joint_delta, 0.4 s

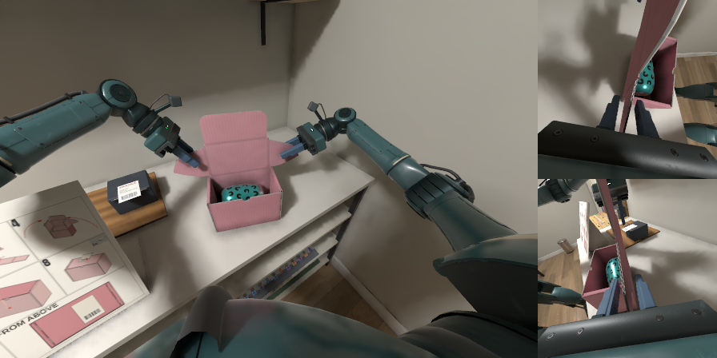R joints 58 41 -43 65 122 -82 -73, 566 -195 1008, 4 92 -40, 100 -5 -2, 27. L joints 89 27 -81 65 114 -79 -54, 575 70 1022, -4 -55 -83, -100 2 3, 27. Torso joints 383. Base. Head -15 41. Camera 110 -22 1319, 72 -20 -66, -27 -96 0

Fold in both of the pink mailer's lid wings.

R500500500500500500500489 L500499501498500499499488 B500500500 E500500
